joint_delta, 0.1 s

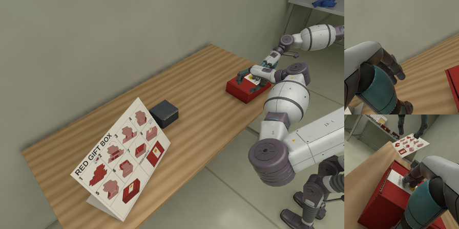R joints 73 49 -76 93 129 -43 -83, 648 -80 838, 6 43 -90, -1 90 43, 119, tips 21 -12 152, 30 129 154, 6 130 154. L joints 57 57 -62 140 -4 -92 82, 583 208 974, 41 10 -91, -88 -22 -42, 50, tips 22 -23 153, 30 -94 155, 5 -94 155. Torso joints 499. Base. Camera 144 1055 1697, 54 -43 -72, -65 -76 -4

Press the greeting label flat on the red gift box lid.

R510497486500483503517487t500500500i500496501m500494502 L501500501500501501500499t500499500 B500500500
